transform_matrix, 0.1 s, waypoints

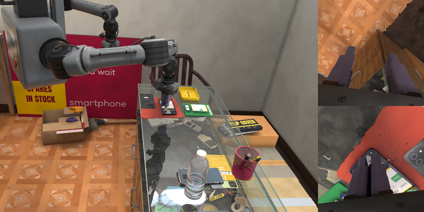R 513 -276 1024, 0 0 -100, -44 90 0, 9. L 472 251 1061, 0 0 -100, 100 0 0, 50. Base. Camera -260 -1246 1723, 52 69 -50, 82 -56 9
right matrix: -0.897 -0.442 0.000 0.513 -0.442 0.897 -0.005 -0.276 0.002 -0.004 -1.000 1.024; gripper: 0.009
left matrix: -0.002 1.000 -0.001 0.472 1.000 0.002 0.003 0.251 0.003 -0.001 -1.000 1.061; gripper: 0.050
base: 0.000 0.000 0.000

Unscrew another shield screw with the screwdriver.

right matrix: -0.998 0.057 -0.003 0.513 0.057 0.998 -0.004 -0.276 0.002 -0.004 -1.000 1.023; gripper: 0.000
left matrix: -0.002 1.000 -0.001 0.472 1.000 0.002 0.002 0.251 0.002 -0.001 -1.000 1.062
